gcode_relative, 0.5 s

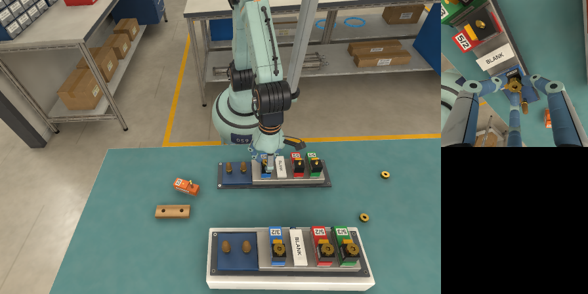R 368 54 111, 0 0 -100, 56 -83 0, 29, tips 0 -23 147, 19 11 147, -19 12 146. Base. Camera 857 -22 758, -65 -8 -76, -3 100 -8

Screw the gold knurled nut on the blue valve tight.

G91 G1 X0.0 Y0.0 Z0.0 A-0.1 B-0.1 C64.1 S29.2
